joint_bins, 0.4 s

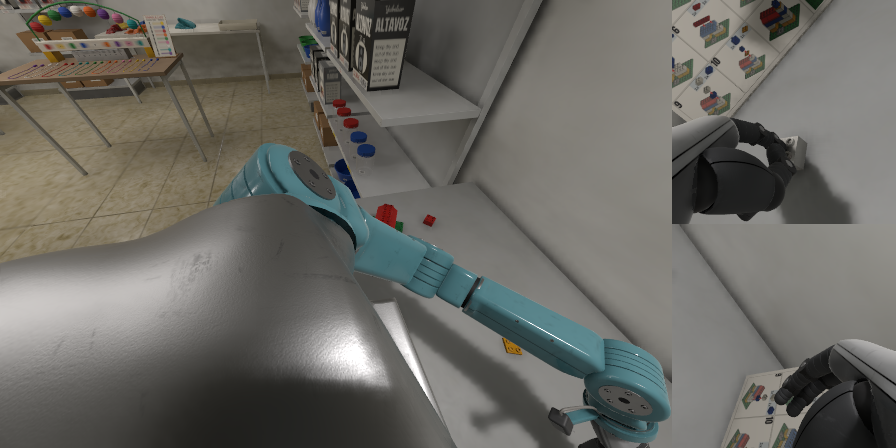R joints 91 77 -81 125 -111 61 -145, 469 -300 237, 0 0 -100, 96 29 0, 51, tips 15 14 124, 21 80 125, 4 79 125. L joints 51 8 -59 79 49 -64 -16, 487 -52 32, -2 5 -100, -37 93 5, 0, tips 32 -78 94, 29 -110 121, 5 -40 64. Torso joints 291. Base. Head 78 49. Camera 91 76 584, 14 65 -75, 98 -21 0

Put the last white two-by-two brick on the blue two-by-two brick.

128 128 128 128 128 128 128 136 128 128 128 128 128 128 128 128 128 125 138 130 136 132 128 125 0 128 128 128 128 128 128 128 128 128 128 128 128 128 128 128
